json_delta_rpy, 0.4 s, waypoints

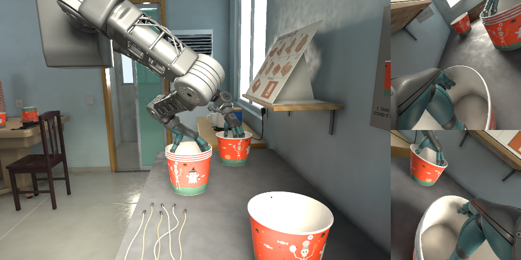R 338 9 134, 0 0 -100, 100 -10 0, 96, tips 12 -26 117, 23 113 121, 4 123 121, -14 121 116. L 618 230 112, 0 0 -100, -16 99 0, 96, tips 15 13 123, 21 -106 124, 4 -106 125, -13 -107 122. Base. Camera 101 -958 453, 26 94 -21, 96 -27 -2

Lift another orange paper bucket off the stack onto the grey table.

{"right": {"position": {"x": 0.9, "y": -0.2, "z": -0.2}, "rotation": {"roll": 0.0, "pitch": -0.3, "yaw": -0.9}, "thumb": {"thumb_x": -3.6, "thumb_y": -6.0, "thumb_z": -4.0}, "index": {"index_x": 0.5, "index_y": 2.8, "index_z": -0.9}, "middle": {"middle_x": 0.7, "middle_y": 5.4, "middle_z": -2.4}, "ring": {"ring_x": -1.6, "ring_y": 5.1, "ring_z": -2.8}}, "left": {"position": {"x": 0.6, "y": 0.0, "z": 1.0}, "thumb": {"thumb_x": 0.4, "thumb_y": 0.2, "thumb_z": 0.0}, "index": {"index_x": 0.2, "index_y": -1.3, "index_z": -0.3}, "middle": {"middle_x": 0.0, "middle_y": 0.2, "middle_z": 0.0}, "ring": {"ring_x": 0.0, "ring_y": 0.1, "ring_z": 0.0}}, "base": {"forward": -0.1, "left": 0.0, "turn_left": 0.0}}
